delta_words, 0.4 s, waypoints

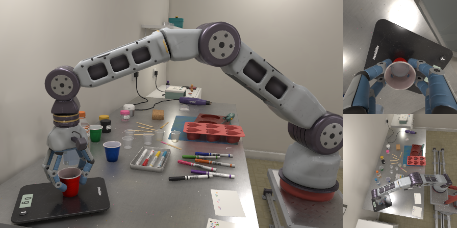R -244 363 663, 1 100 0, -73 0 -69, 33, tips 19 -24 147, 18 25 147, -18 24 147, -18 -24 147. Base. Camera 423, 1 26 97, 100 -5 0

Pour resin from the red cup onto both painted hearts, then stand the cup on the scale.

R down 6 tipaway 0 close 16t500504499i500495499m500494498r500505499
